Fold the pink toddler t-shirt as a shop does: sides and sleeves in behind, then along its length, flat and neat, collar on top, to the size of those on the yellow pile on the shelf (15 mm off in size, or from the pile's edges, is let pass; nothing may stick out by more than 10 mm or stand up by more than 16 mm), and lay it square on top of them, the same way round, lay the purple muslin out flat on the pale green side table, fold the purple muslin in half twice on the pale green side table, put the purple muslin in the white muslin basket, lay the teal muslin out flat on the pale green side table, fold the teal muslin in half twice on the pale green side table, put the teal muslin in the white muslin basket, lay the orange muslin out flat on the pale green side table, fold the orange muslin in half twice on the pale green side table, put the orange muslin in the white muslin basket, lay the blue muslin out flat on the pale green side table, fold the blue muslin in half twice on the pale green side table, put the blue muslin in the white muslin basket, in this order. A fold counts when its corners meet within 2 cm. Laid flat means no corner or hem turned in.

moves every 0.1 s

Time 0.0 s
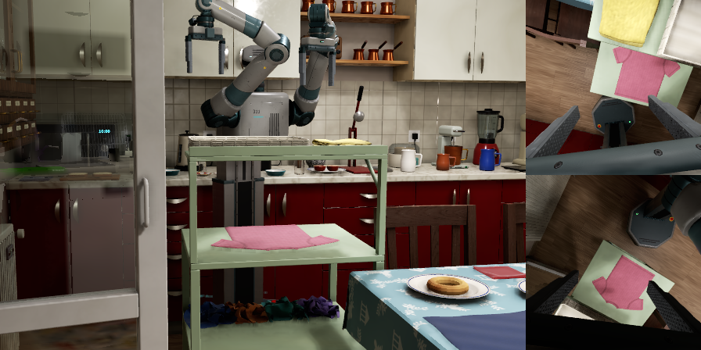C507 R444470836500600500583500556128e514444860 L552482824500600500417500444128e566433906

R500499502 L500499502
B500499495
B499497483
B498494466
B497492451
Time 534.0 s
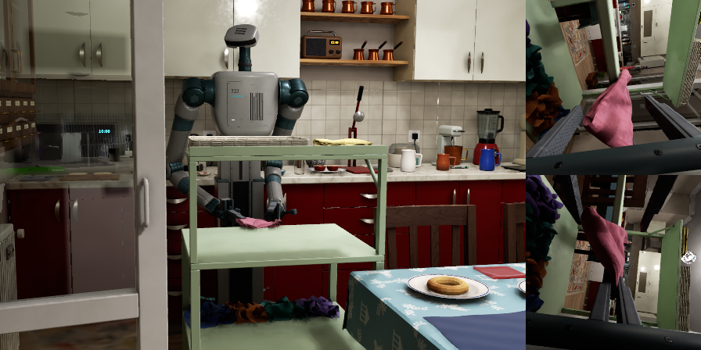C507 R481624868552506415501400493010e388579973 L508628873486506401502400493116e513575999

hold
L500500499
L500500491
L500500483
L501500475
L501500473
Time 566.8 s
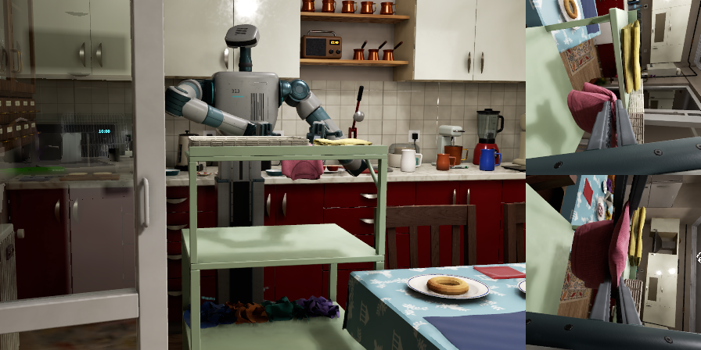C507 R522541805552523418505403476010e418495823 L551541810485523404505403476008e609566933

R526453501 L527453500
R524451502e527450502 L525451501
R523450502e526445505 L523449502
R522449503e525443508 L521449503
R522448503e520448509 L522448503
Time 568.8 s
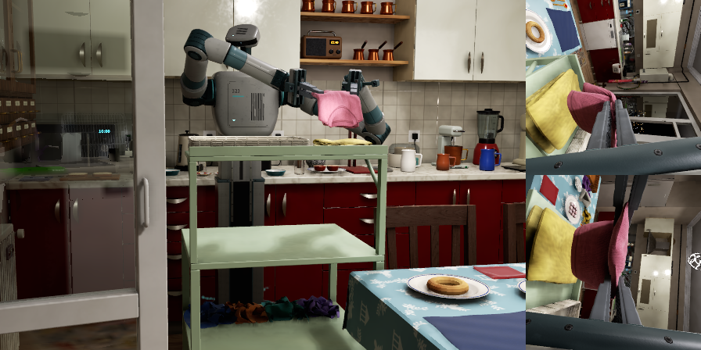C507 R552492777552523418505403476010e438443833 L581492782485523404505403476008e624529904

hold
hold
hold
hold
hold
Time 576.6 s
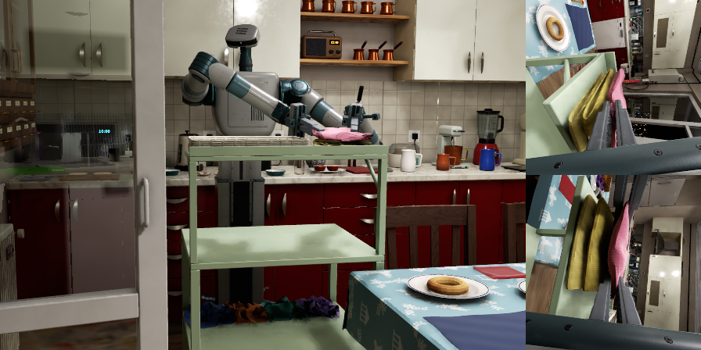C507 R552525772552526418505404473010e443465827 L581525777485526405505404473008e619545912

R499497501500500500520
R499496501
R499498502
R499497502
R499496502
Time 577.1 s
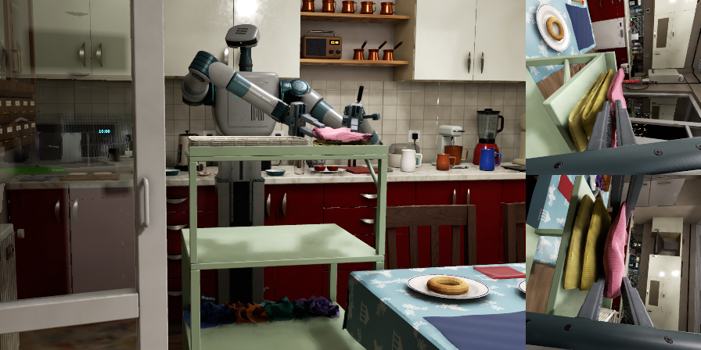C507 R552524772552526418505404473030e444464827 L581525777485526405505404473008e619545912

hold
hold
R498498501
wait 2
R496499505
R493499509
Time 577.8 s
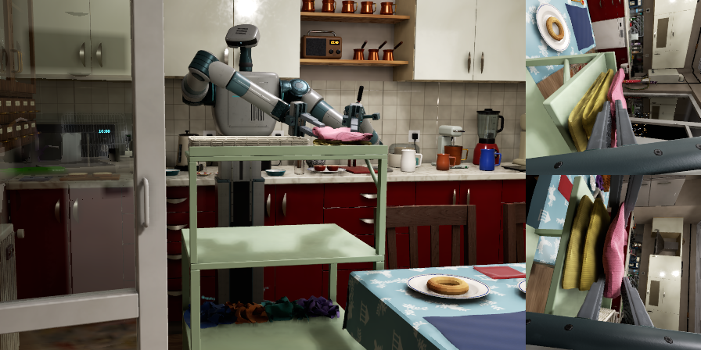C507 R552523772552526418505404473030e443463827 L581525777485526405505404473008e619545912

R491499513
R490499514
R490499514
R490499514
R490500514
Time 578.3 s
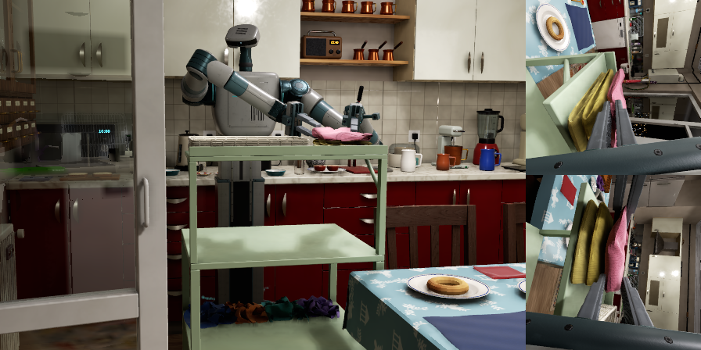C507 R549524777552526418505404473029e441462827 L581525777485526405505404473008e619545912

R489500514
R489500515
R489500515
R489499516
R489499516
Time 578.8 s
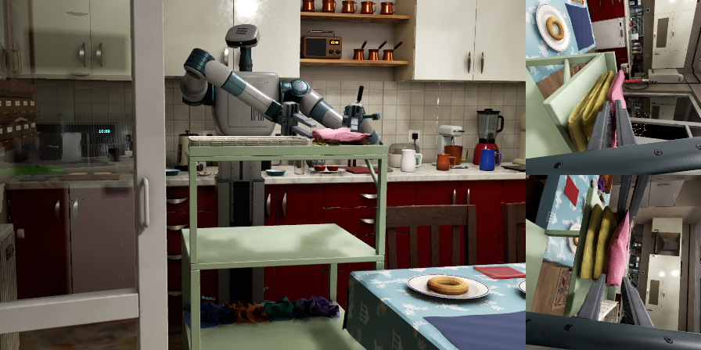C507 R545524783552526418505404473030e439462827 L581525777485526405505404473008e619545912

R490499516
R490499516
R489498516
R488496516
R488495517
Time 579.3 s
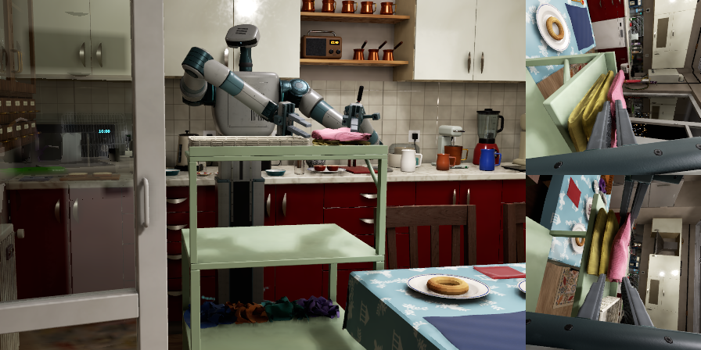C507 R542524789552526418505404473030e437460827 L581525777485526405505404473008e619545912

R489495516
R492496513
hold
hold
hold
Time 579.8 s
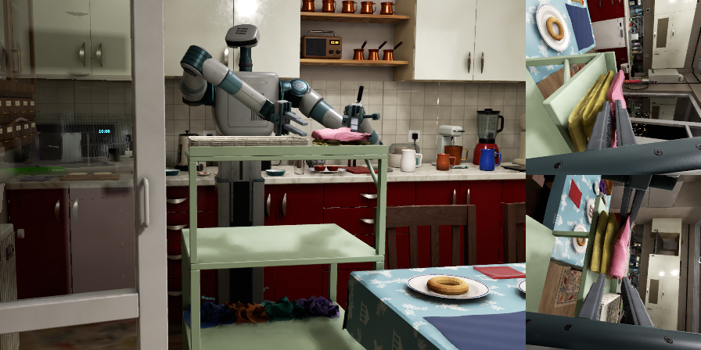C507 R539523793552526418505404473030e436459827 L581525777485526405505404473008e619545912

hold
R499495501505502496540
R499491500510504492500
R499487500514506489500
R499486500515506487500
R499486500515507487500
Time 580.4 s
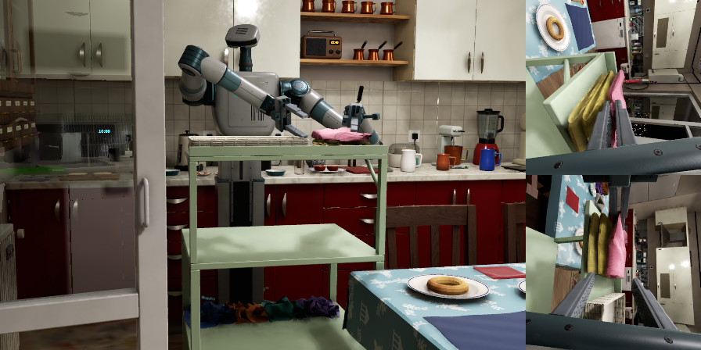C507 R539520793550531419494408461070e433459827 L581525777485526405505404473008e619545912

R499487500515506487500
R499486500515506487500
R499486500515506487500
R499486500515506487500
R499486500515507487500
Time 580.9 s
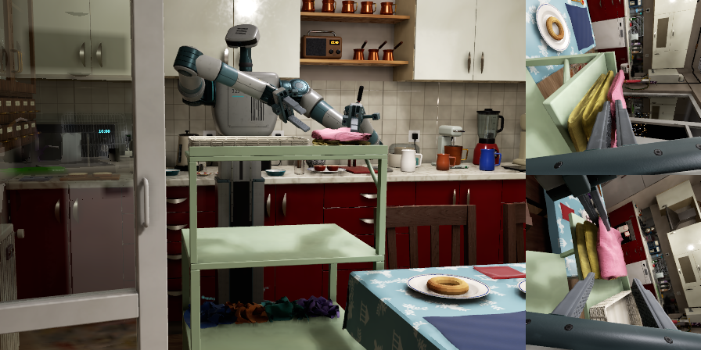C507 R539515792550539422474421444070e428459826 L581525777485526405505404473008e619545912

R499486500515507487500
R500486499515507487500
R505488498514509487500
R509490497514511488500
R513492495514513488500
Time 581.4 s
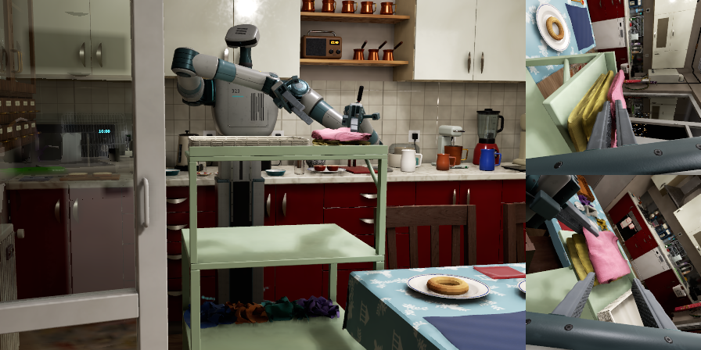C507 R541510791548546425455440434070e427460826 L581525777485526405505404473008e619545912

R515492495514514489500
R515492494514514489500
R514492495514514489500
R514492495514514489500
R514492495514515489500
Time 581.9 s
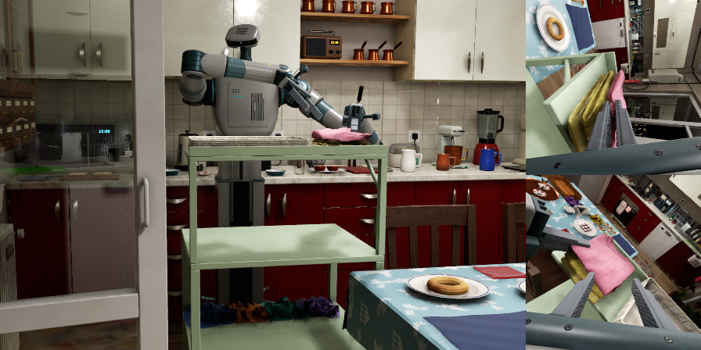C507 R547507789542554427434462435070e435462826 L581525777485526405505404473008e619545912

R514492494513515489500
R515492494513514489500
R514492494513514489500
R515492495514514489500
R514492495514514489500
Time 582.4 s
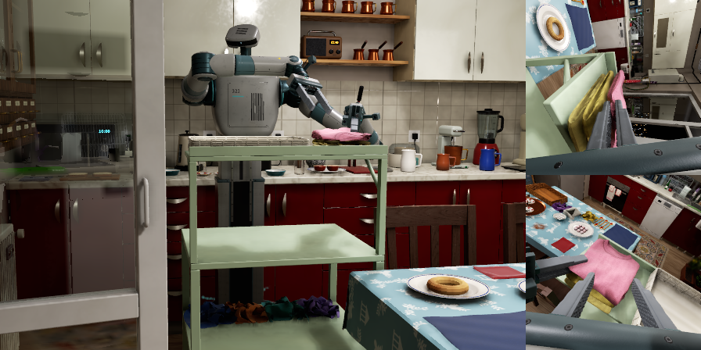C507 R554505786536562430418486445070e444464827 L581525777485526405505404473008e619545912

R514493495513514490500
R509494497509510492500
R505496499
hold
hold
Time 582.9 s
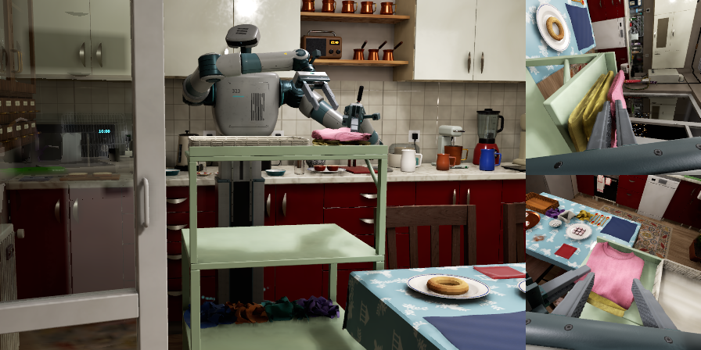C507 R558503784533567434411500455070e450465829 L581525777485526405505404473008e619545912

R498499501500500500500
hold
hold
R504508489500500500491
R509516477
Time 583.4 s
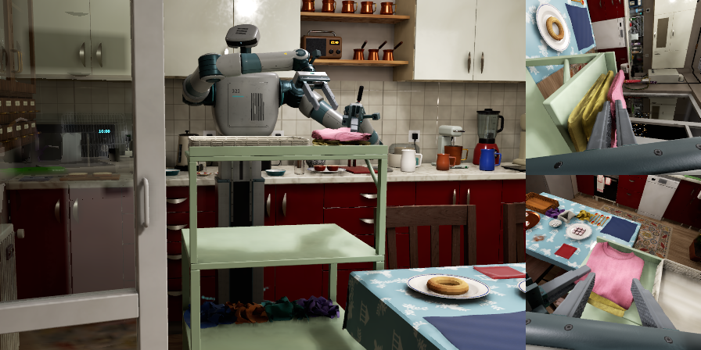C507 R558503784533567434411500455061e451465829 L581525777485526405505404473008e619545912

R513524467
R515527463
R516527462
R515527465
R510523474
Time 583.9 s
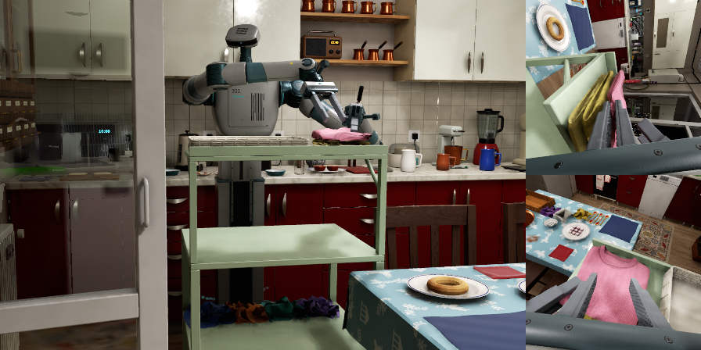C507 R565514769533568434411500455061e458473830 L581525777485526405505404473008e619545912

R505521485
R502519493
R500519496
R501518497
R501517498
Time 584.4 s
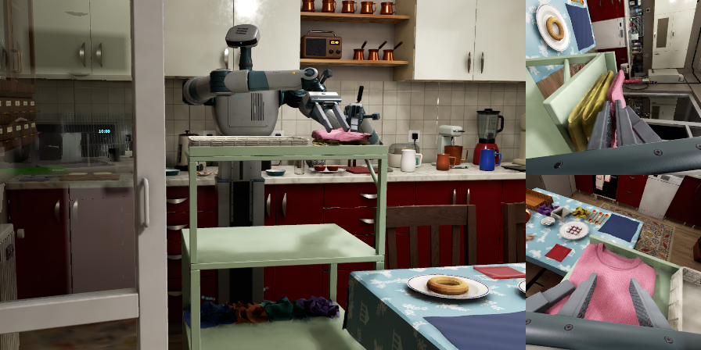C507 R567523764533567434411500455061e461479830 L581525777485526405505404473008e619545912

R500512499
hold
R498502500500500500497
R498502500500500500509
hold
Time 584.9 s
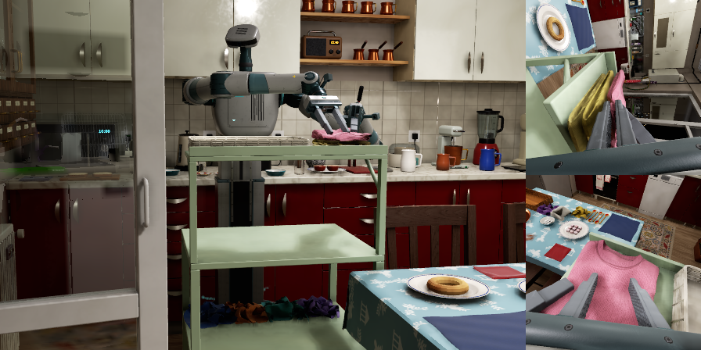C507 R567525764533567434411500455060e462481830 L581525777485526405505404473008e619545912

hold
hold
hold
L499496501500500500526
L499495501
L499493501
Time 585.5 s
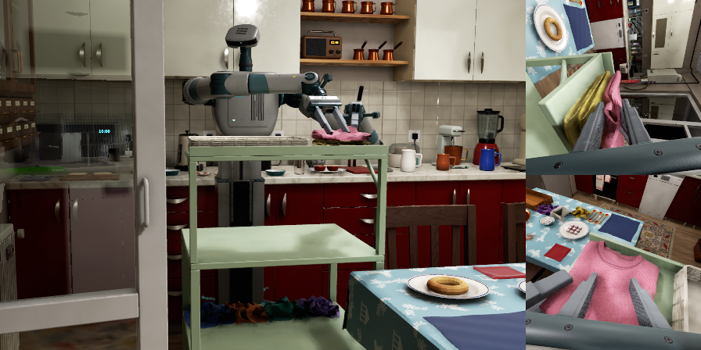C507 R567525764533567433411500455060e462481830 L581523777485526405505404473033e619545912

L498498501
hold
hold
hold
hold
hold
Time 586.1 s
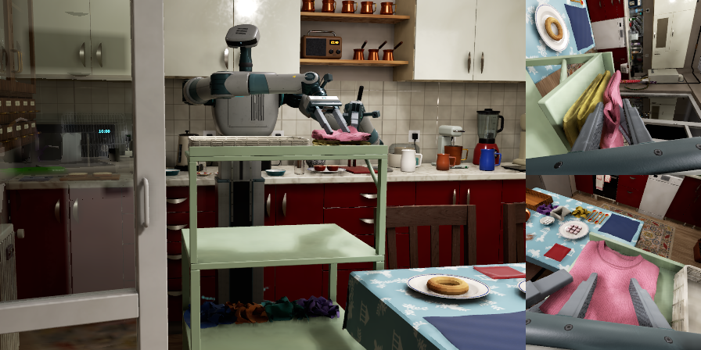C507 R567526764533567433411500455060e462481830 L581523777485526405505404473034e619544911

L499499501
hold
hold
L499500501
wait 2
L499498501
L499496501
L500495505
L500496510
L501498514
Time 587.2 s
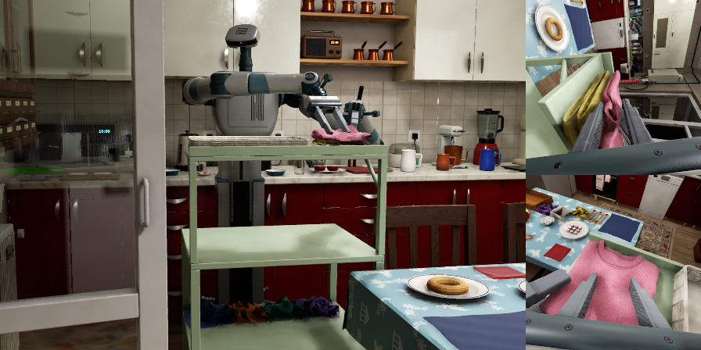C507 R567526764533567433411500455060e462481830 L582522778485526405505404473034e620544912

L501499516
L501498516
L501499516
L501499516e508497513
L501499517e508497514
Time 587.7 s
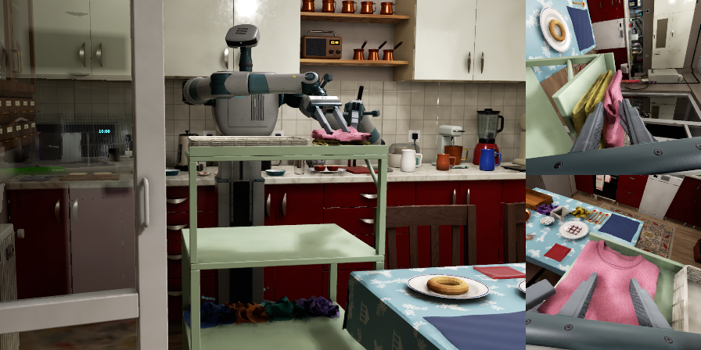C507 R567525764533567433411500455060e462481830 L582522784485526405505404473034e622544918

L501500517e508497515
L501500518
L501500518
L501501518
L501501518
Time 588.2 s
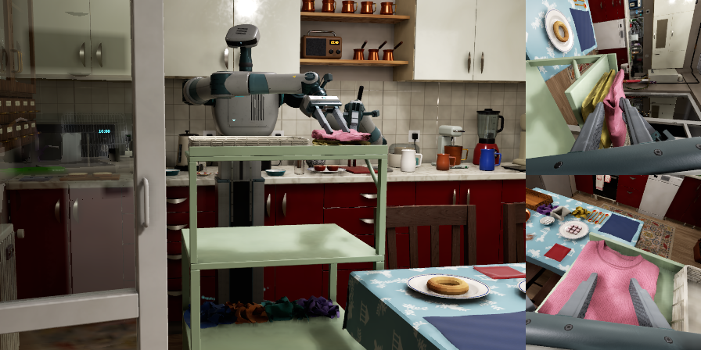C507 R567525764533567433411500455060e462481830 L584523791485526405505404473034e625543924

L501500518
L502499519
L502497521
L502496522
L502495522
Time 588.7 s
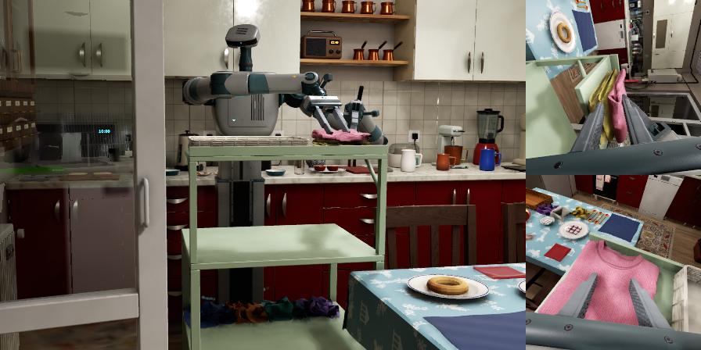C507 R567525764533567433411500455060e462481830 L585522799485526405505404473034e628542932

L501497516
L500497509
hold
hold
hold
R498495501
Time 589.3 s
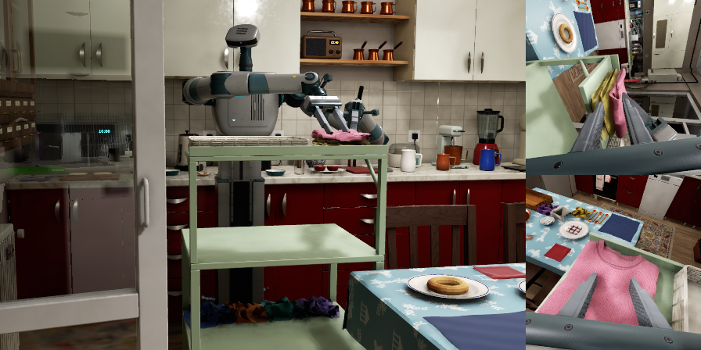C507 R567525764533567433411500455060e462481830 L585522803485526405505404473034e630541935

R498489501
R498483501
R497479502
R496472506
R494467511
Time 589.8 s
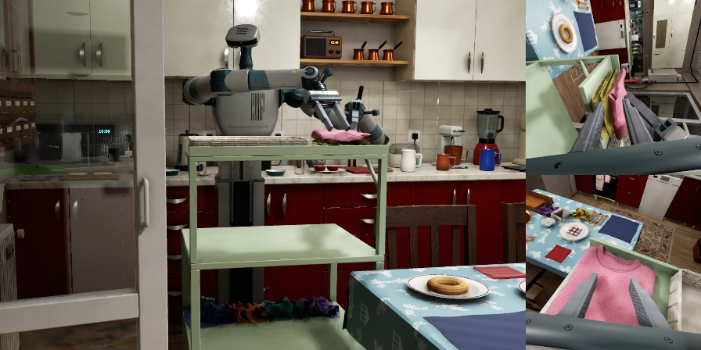C507 R567520764533567434411500455060e461478830 L585522803485526405505404472034e630541935

R494462515 L498499502
R494463516
R496472512
hold
R498494503
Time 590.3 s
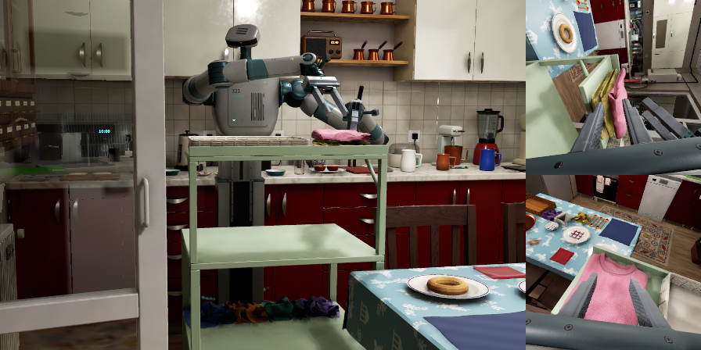C507 R565508769533567434411500455060e459471830 L585522803485526405505404473034e630541936

hold
hold
hold
R497494508502502500540
R497489515504504501540
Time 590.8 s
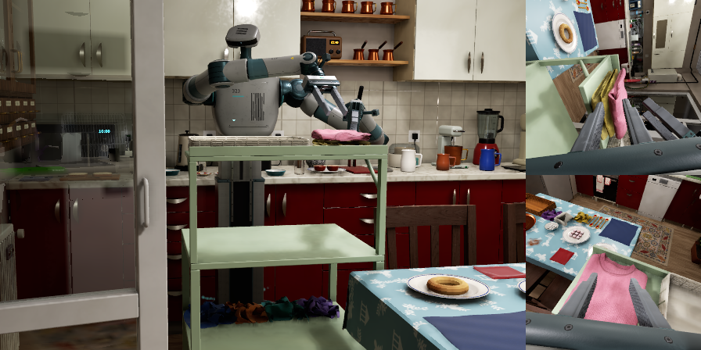C507 R565507769533567434410500456060e459470831 L585522803485526405505404473034e630541936

R497485521505506502540
R497484523505507502531
R497484523505507503500
R497485521505507502500
R497489515504505502500
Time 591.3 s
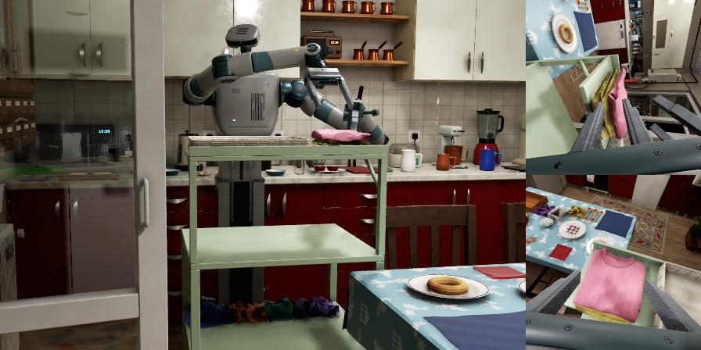C507 R565501777525573436407500464120e464465833 L585522803485526405505404473034e630541936

R498494510
hold
hold
R498499501
hold
R495504501499501499460
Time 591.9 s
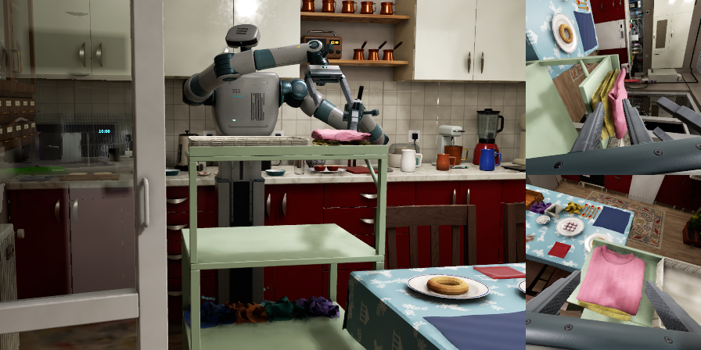C507 R564500779523574437406500466120e465463835 L585522803485526405505404472034e630541935

R489513500497502499460
R483523498496503498460
R479528497495503498460e481515489
R477530497495503498460
R477530498494503498485
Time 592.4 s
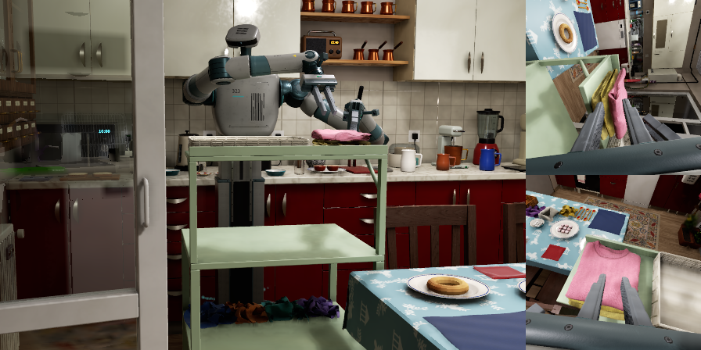C507 R559509778522570432405500469027e459468831 L585522803485526405505404472034e630541935

R481528500495503498500
R487526500
R493523501
R496521501
R498520502
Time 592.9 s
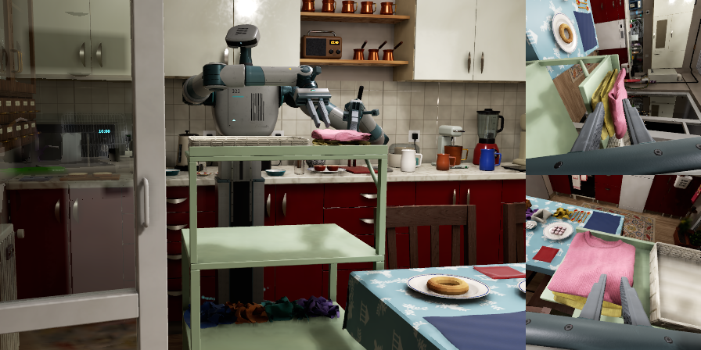C507 R554519778522567429404501472026e454474828 L585522803485526405505404473034e630541936

R497519502
R497515502
R497510502
hold
hold
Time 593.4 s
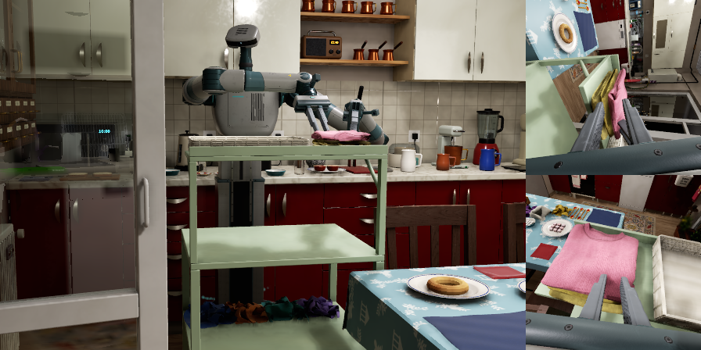C507 R554525778522567429404501472026e454477828 L585522803485526405505404473034e630541935

R499500501
hold
hold
R500492501
R501485502500499501500
R502478502
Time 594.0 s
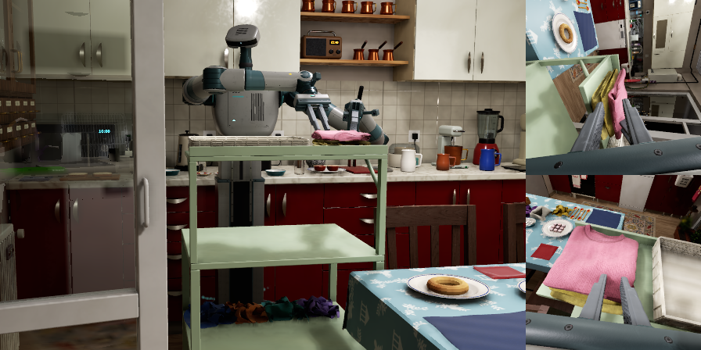C507 R554523778521567429404500471026e454477828 L585522803485526405505404472034e630541935

R504476502
R510472504503498501500
R517468505505497502500
R522465507508496503500
R523466507508496503500
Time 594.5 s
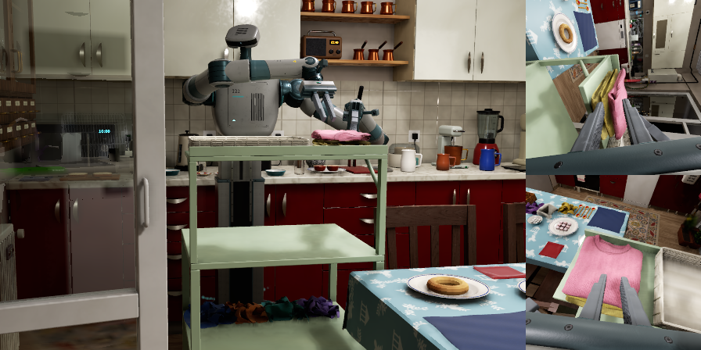C507 R560511779522572434405499468026e459470831 L585522803485526405505404473034e630541935

R516474506506497502500
R508485504
hold
hold
hold
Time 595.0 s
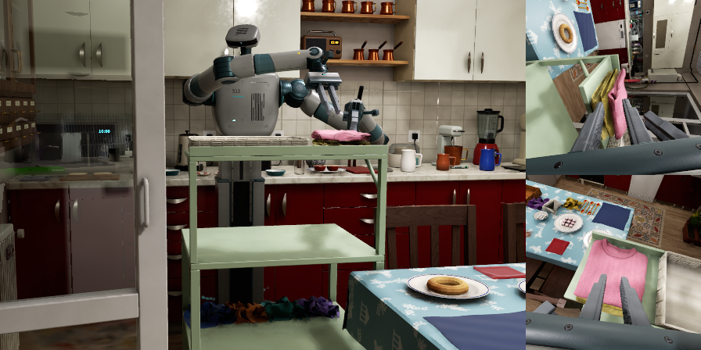C507 R564507780522575437406499466026e464466833 L585522803485526405505404472034e630541935

R499499501
R497502498498501499526
R493508491496503498500
R489513484494505497500
R487517479493506497500
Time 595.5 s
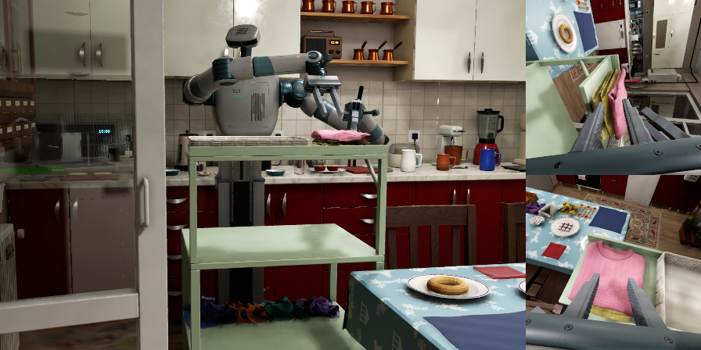C507 R562510777521572433405500469052e463468833 L585522803485526405505404473034e630541935

R486518478492506497500
R486518479492506497500
R488518483493505497500
R492517490
R495517497
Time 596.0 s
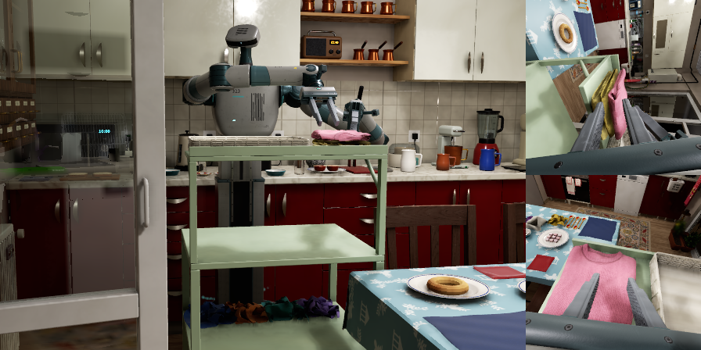C507 R558517770519564426403501476052e460474830 L585522803485526405505404473034e630541935

R498518501
R498517502
R499518502
R498515502
R498509502
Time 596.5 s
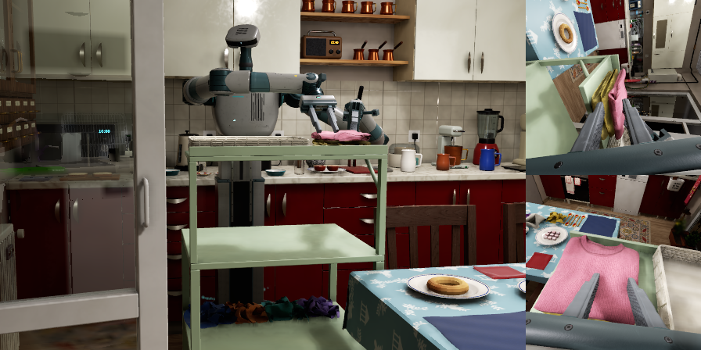C507 R558524770519564426403501476052e460478830 L585522803485526405505404472034e630541935

R498499501
R499489500
R499481500
R499477500e505484503
R500479495e507486504
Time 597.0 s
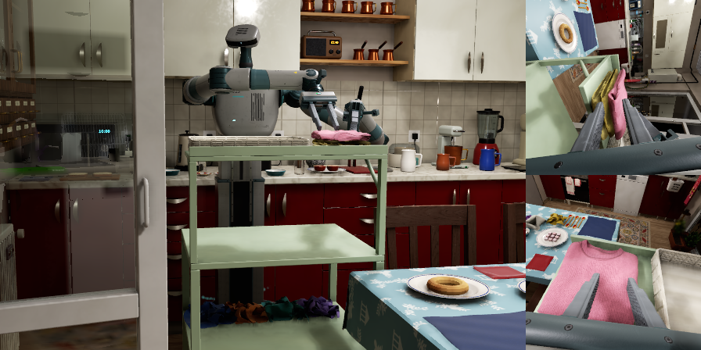C507 R558520770519564426403501476052e460476830 L585522803485526405505404472034e630541935

R503485484e511493505 Le501498499
R506491474
R507495468
R506501472499500500500
R504506482
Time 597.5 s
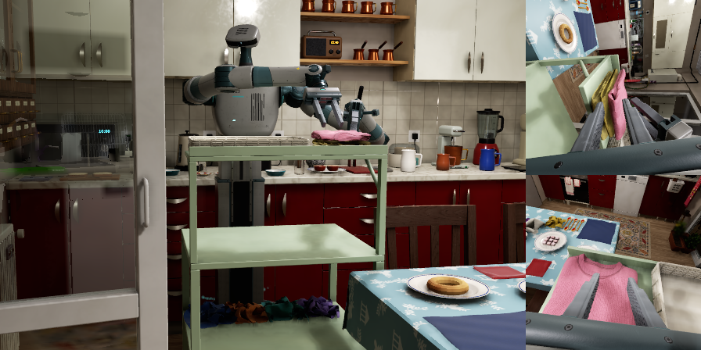C507 R561517759518565426403501476052e465475832 L585522803485526405505404472034e630541936

R501510492
R499513498
R498514500
R498516500
R499513500
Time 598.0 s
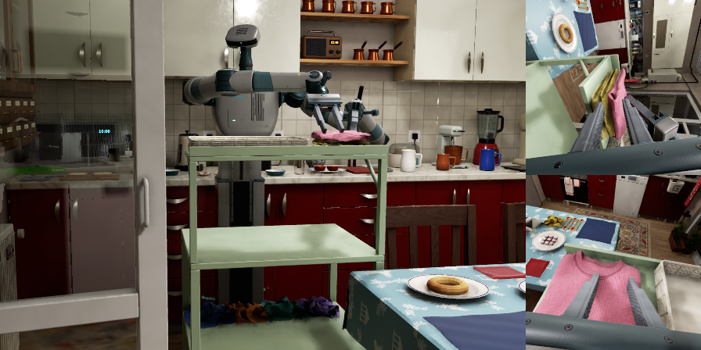C507 R561523758519564425403500476052e466479832 L585522803485526405505404473034e630541936

hold
R499498501
R498489502
R498482502
R498477502
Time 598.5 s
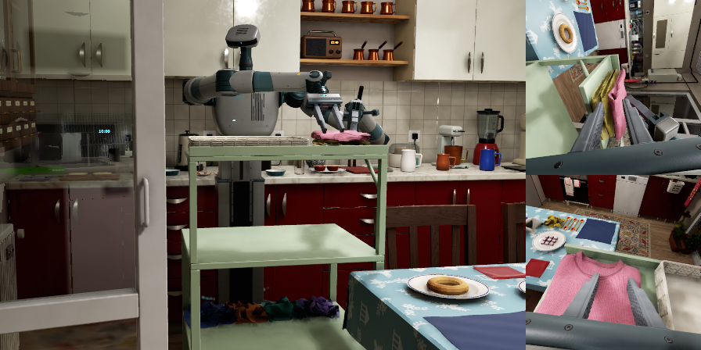C507 R561521758519564425403500476052e466479833 L585522803485526405505404473034e630541936

R499474510502499500500
R501472523504497501500
R502471535506496502500
R504469542507494502500
R504469545508494503500
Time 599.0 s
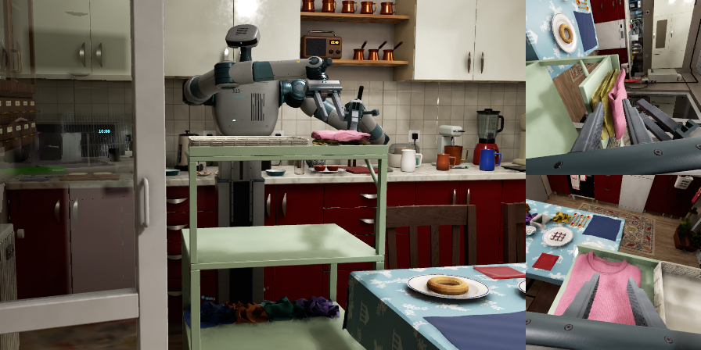C507 R563511768521569430404500471052e465471833 L585522803485526405505404473034e630541936

R504469545508494503500
R503474538507495502500e503480505
R501483525
hold
hold
